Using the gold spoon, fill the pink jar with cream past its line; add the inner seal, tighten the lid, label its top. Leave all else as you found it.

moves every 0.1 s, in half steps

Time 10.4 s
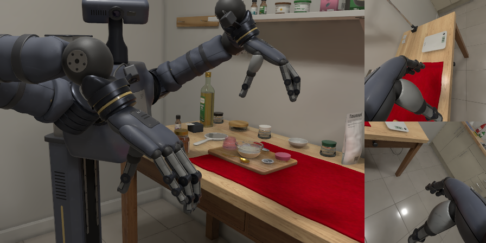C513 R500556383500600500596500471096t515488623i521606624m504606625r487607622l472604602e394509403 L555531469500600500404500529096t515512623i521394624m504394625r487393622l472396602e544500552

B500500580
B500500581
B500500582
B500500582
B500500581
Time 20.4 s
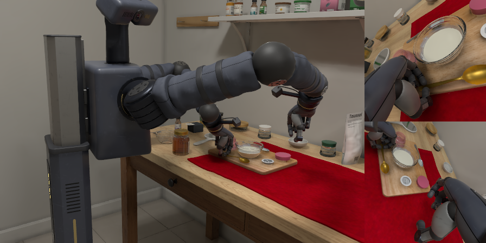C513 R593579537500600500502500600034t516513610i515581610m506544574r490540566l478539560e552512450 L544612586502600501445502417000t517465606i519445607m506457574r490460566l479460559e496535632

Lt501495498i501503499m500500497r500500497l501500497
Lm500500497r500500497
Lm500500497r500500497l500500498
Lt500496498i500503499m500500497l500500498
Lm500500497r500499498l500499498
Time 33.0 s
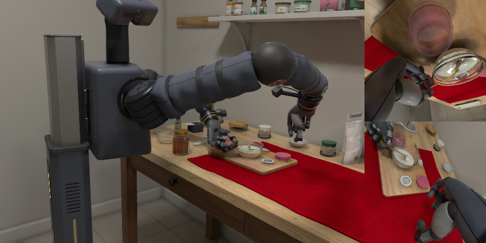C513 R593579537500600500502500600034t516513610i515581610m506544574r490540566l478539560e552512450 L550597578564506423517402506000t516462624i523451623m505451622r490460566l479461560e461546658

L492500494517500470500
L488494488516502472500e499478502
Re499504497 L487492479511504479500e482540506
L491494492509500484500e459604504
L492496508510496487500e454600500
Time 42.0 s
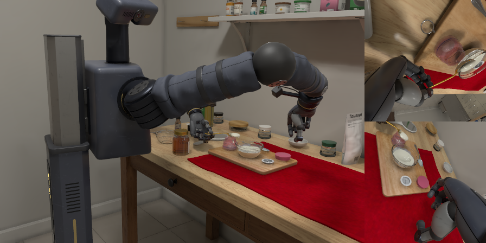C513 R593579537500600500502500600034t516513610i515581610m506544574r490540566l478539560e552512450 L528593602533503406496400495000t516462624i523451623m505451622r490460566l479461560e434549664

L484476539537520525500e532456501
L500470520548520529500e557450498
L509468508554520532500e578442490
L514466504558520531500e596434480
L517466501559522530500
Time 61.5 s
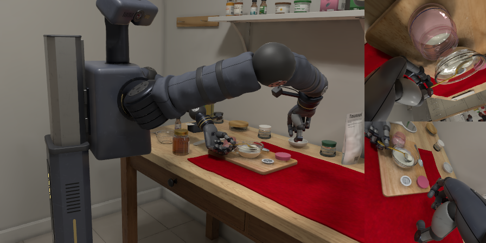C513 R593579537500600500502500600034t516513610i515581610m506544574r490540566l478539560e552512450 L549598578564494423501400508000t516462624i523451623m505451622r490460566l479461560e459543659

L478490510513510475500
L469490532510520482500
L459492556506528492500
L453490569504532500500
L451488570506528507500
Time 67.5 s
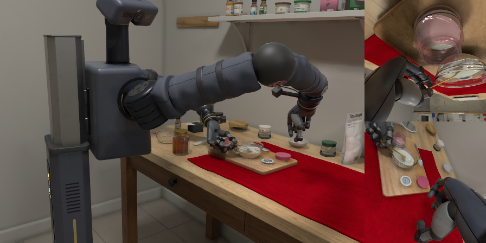C513 R593579537500600500502500600034t516513610i515581610m506544574r490540566l478539560e552512450 L550597579564500423525405521000t516462624i523451623m505450622r490460566l479461560e460547658

L496504498516500468500
L493502497519500467500
L489498495518498468500e502464501
L486494496515500469500e499464502
L476490510512512472500e463520510
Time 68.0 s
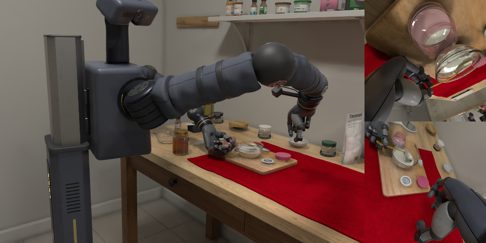C513 R593579537500600500502500600034t516513610i515581610m506544574r490540566l478539560e552512450 L548597578563493423495400505000t516462624i523451623m505450622r490460566l479461560e459541659

L469490532510522481500e422564521
L458492558508528492500e415562516
L453490569504532502500
L451486568504528506500
L452488567509522510500
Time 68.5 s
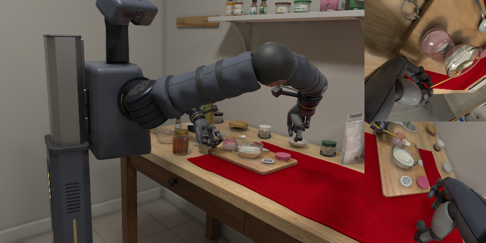C513 R593579537500600500502500600034t516513610i515581610m506544574r490540566l478539560e552512450 L536595592543495410490401501000t516462624i523451623m505450622r490460566l479461560e440552663

L453490569512520514500
L457488566513518514500
L469482552524518519500
L485476535537520525500e530452502
L501470518548522529500
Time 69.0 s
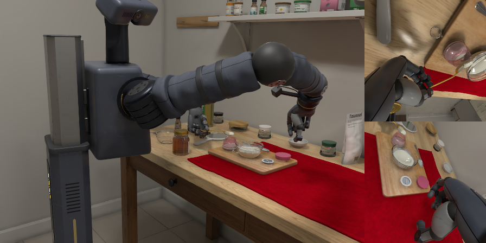C513 R593578537500600500502500600034t516513610i515581610m506544574r490540566l478539560e552512450 L525592606527515405503401486000t516462624i523451623m505450622r490460566l479461560e436544664

L511468509556520532500
L514466504558520531500
L515466500559522530500
L518470494558524527500
L520472493557526524500e603432446
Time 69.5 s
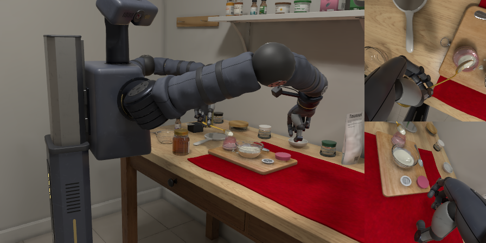C513 R593579537500600500502500600034t516513610i515581610m506544574r490540566l478539560e552512450 L527585609495567426520428434000t516462624i523451623m505450622r490460566l479461560e460529658

L520476493559530521500
L519478491558534518500
L518482488556536517500e579432421
L519482486554536516500e571416404
L517482486552536516500e562420396
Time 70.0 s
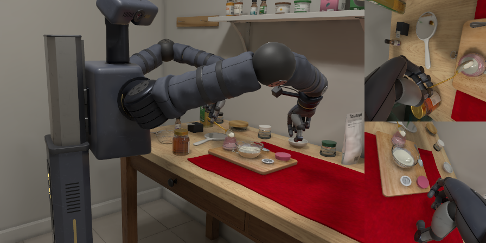C513 R593579537500600499502501600034t516513610i515581610m506544574r490540566l478539560e552512450 L531580608464590475502474403000t516462624i523451623m505450622r490460566l479461560e483510638

L515486485548532514500e553442401
L510490487537524509500e537470429
L506496492524516506500e522490457
hold
L500500500502502501500
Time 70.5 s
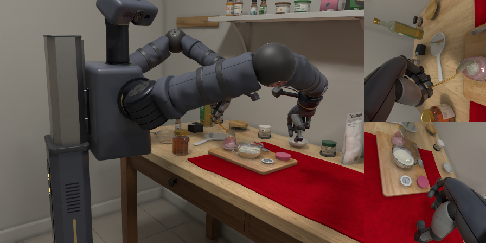C513 R594579537500600500502500600034t516513610i515581610m506544574r490540566l478539560e552512450 L533578607455589510484503401000t516462624i523451623m505450622r490460566l479461560e492502621

hold
hold
hold
hold
hold
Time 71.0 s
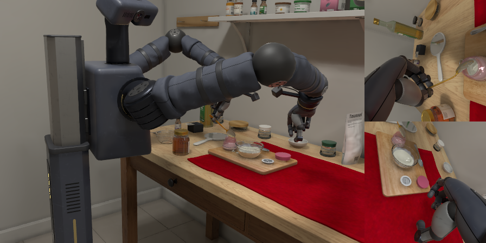C513 R593579537500600500502500600034t516513610i515581610m506544574r490540566l478539560e552512450 L533578607455589510484503401000t516462624i523451623m505450622r490460566l479461560e492502621

hold
hold
hold
hold
hold
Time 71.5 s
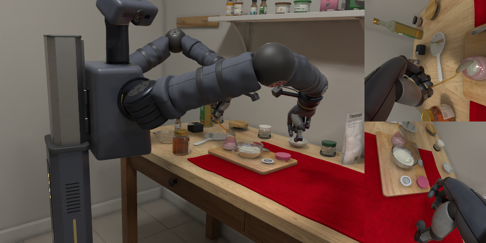C513 R593579537500600500502500600034t516513610i515581610m506544574r490540566l478539560e552512450 L533578607455589510484503401000t516462624i523451623m505450622r490460566l479461560e492502621

L497500501494494498500
L494500504485486494500
L489502506472472488500
L483504508460460483500
L480508507450452479500
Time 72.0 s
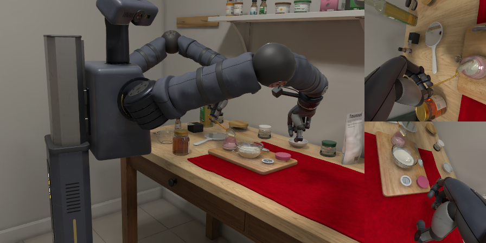C513 R594579537500600500502500600034t516513610i515581610m506544574r490540566l478539560e552512450 L531579607463592484503484401000t516462624i523451623m505450622r490460566l479461560e486504631

L480508502444446478500e427526584
L483508493444444478500
L492508483443444480500
L506510466442446482500
L518512447442446484500
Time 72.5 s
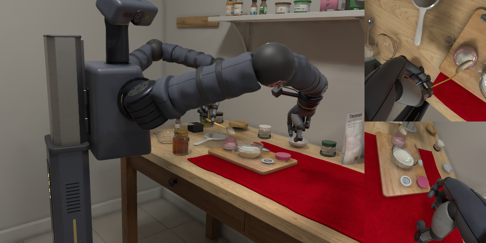C513 R593579537500600500502500600034t516513610i515581610m506544574r490540566l478539560e552512450 L530580601503571430539434435000t516462624i523451623m505450622r490460566l479461560e467515651

L526510435439446485500e461550536
L531510433438446487500e465554531
L533514433440446488500
L534520434441448490500
L533534442448456495500
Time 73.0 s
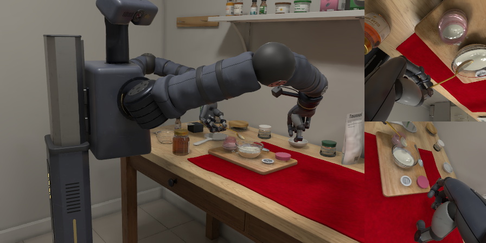C513 R593579537500600500502500600034t516513610i515581610m506544574r490540566l478539560e552512450 L541582582551523417546411504000t516462624i523451623m505450622r490460566l479461560e459531658

L530548454457466499500
L521550472474482500500
L511544489490494498500
L509538499502500490500
L511532505510500482500
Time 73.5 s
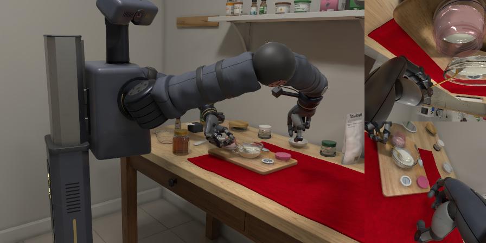C513 R593579537500600500502500600034t516513610i515581610m506544574r490540566l478539560e552512450 L547593577564505423540413529000t516462624i523451623m505450622r490460566l479461560e460544659

L514526508511500479500
L516520509511500479500
L512514507513500475500
L506510502514500471500e497496501
L496504498518500468500
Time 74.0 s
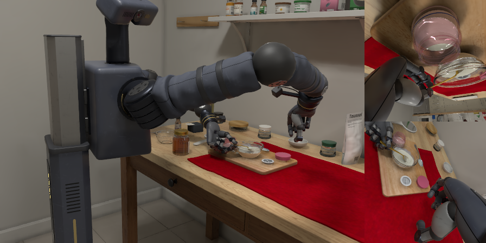C513 R593579537500600500502500600034t516513610i515581610m506544574r490540566l478539560e552512450 L550598579565499424519404518000t516462624i523451623m505450622r490460566l479461560e460546659

L493500497519500467500
L489498495516500468500
L484494496515502469500
L478490510513510475500
L469490532510520482500
